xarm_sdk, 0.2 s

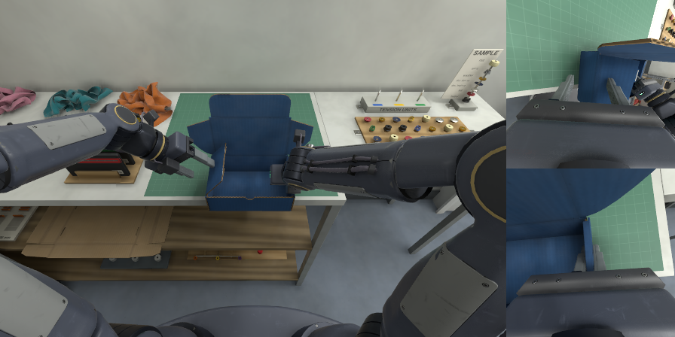R 479 -98 841, 55 0 -83, -1 -100 0, 9. L 461 138 906, 23 -56 -80, 1 -82 58, 63. Base. Head 0 49. Camera 49 0 1378, 66 0 -75, 0 -100 0
right.set_servo_cartesian([478.5, -98.4, 841.0, -179.8, -33.7, -0.6])
right.set_gripper_position(69)
left.set_servo_cartesian([461.5, 138.2, 905.9, 144.1, -10.7, 8.2])
left.set_gripper_position(486)
base.move(0.0, 0.0, 0.0)
head.move(-0.1, 48.9)

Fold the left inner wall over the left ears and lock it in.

right.set_servo_cartesian([478.6, -99.5, 836.3, -180.1, -34.8, -0.4])
right.set_gripper_position(3)
left.set_servo_cartesian([463.5, 114.3, 888.4, 147.5, -11.6, 7.5])
left.set_gripper_position(421)
base.move(0.0, -0.1, 0.0)
